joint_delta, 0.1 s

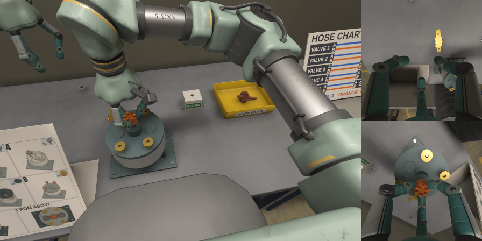R joints 94 4 -78 100 -129 127 128, 405 64 215, 0 0 -100, -26 97 0, 25, tips 0 -21 145, 18 10 146, -17 10 145. L joints 116 33 -109 68 -107 115 -67, 590 274 290, 0 0 -100, 50 -87 0, 59, tips 0 37 147, 33 -19 147, -32 -19 147. Torso joints 341. Camera 101 -12 568, 60 -11 -79, -18 -98 0

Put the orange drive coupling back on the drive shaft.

R501497498492500498496485t500522488i471482479m527486482 L500500500500500500500499i500500500m500500500
